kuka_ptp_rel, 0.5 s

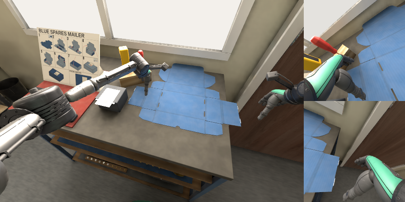R joints 27 42 -7 90 33 -78 36, 558 -399 842, -6 19 -98, 88 -46 -14, 96, tips 15 -12 123, 21 105 124, 4 106 126, -13 107 122, -28 104 102. L joints 69 20 -69 59 38 -62 48, 676 123 815, -6 0 -100, -99 -10 6, 96, tips 15 13 123, 21 -106 124, 4 -107 125, -12 -106 122, -28 -103 103. Torso joints 254. Base. Head 8 41. Camera 132 11 1305, 66 10 -74, 14 -99 -2

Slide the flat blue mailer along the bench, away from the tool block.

R: PTP_REL {A1 8.57, A2 -15.94, A3 -5.97, A4 -4.66, A5 -17.69, A6 -3.19, A7 -3.71}
